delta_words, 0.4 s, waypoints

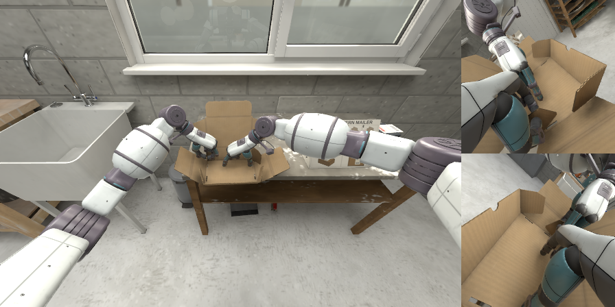R 33 570 541, 1 99 14, -100 1 0, 70, tips 21 -2 154, 22 122 155, 8 54 85. L -110 540 551, 0 99 11, -100 0 0, 0, tips 23 -45 133, 28 -64 136, 9 -56 78. Base. Head 0 43. Camera 1361, 0 68 73, 100 0 0

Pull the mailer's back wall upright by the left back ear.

R right 4 down 13 away 2 tipaway 0 close 17t500511501i500486502m500501495 L right 4 down 7 near 3 tipnear 1 cw 1 open 1t503485493i502513491m500500500 B500500500
